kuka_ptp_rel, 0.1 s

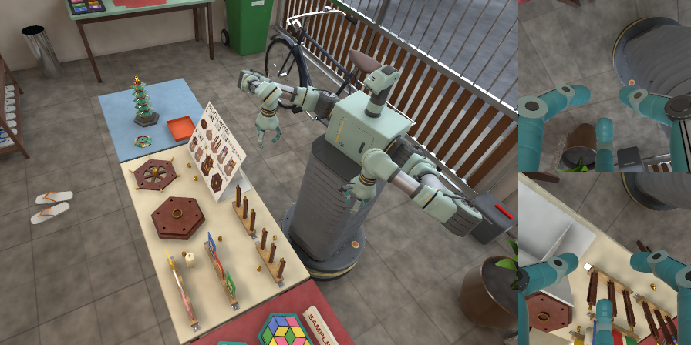R joints 101 54 -69 123 -124 143 114, 371 -255 311, 0 0 -100, 10 99 0, 58, tips 0 -37 146, 32 18 147, -32 18 147. L joints 117 49 -88 133 -101 116 -44, 328 201 302, 0 0 -100, 0 -100 0, 33, tips 0 24 147, 21 -12 147, -21 -12 147. Torso joints 320. Base. Camera 1082 436 1241, -46 -46 -76, -76 65 7

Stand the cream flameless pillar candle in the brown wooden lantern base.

R: PTP_REL {A1 -0.04, A2 -0.15, A3 -0.22, A4 -0.37, A5 -0.15, A6 -0.08, A7 -0.21}
R: GRIP(58.0)
L: PTP_REL {A1 -0.11, A2 -0.02, A3 -0.22, A4 -0.34, A5 -0.17, A6 -0.01, A7 -0.35}
L: GRIP(32.5)
SET_base({forward 10.9, left -4.3, turn_left 1.43})
